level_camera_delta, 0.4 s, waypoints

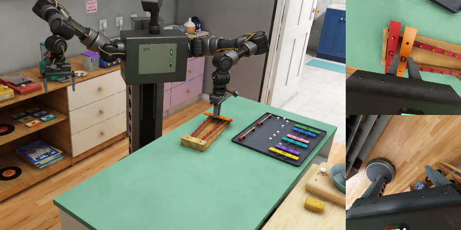R -492 662 1569, 0 100 0, -95 0 -30, 110. L 274 837 1737, 0 100 0, -49 0 -87, 24. Base. Camera 1688, 2 44 90, 100 -5 0

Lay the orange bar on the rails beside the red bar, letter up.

R500500500 L499504500500500500476 B500500500
